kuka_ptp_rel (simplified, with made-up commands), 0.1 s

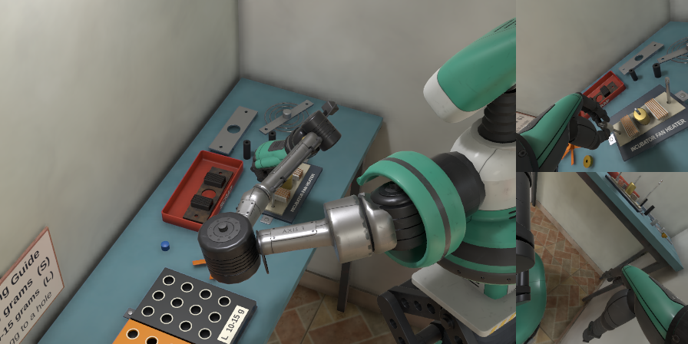R joints -41 43 3 136 43 -45 -24, 262 -200 693, 0 0 -100, 71 71 0, 96, tips 15 -12 123, 21 106 124, 4 106 125, -12 107 122, -28 104 102. L joints 74 63 -73 137 41 -100 97, 433 205 897, 1 -1 -100, -87 -50 0, 8, tips 15 -35 124, 24 -59 126, 6 -59 125, -10 -43 56, -22 -42 51. Torso joints 216. Base. Camera -554 938 2123, 59 -41 -70, -57 -82 0

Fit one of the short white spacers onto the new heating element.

R: PTP_REL {A1 -0.05, A2 0.02, A3 0.12, A4 0.14, A5 0.02, A6 -0.07, A7 0.05}
L: PTP_REL {A1 -0.05, A2 -0.03, A3 -2.22, A4 -0.46, A5 -1.57, A6 1.31, A7 0.97}
L: GRIP(0.0)
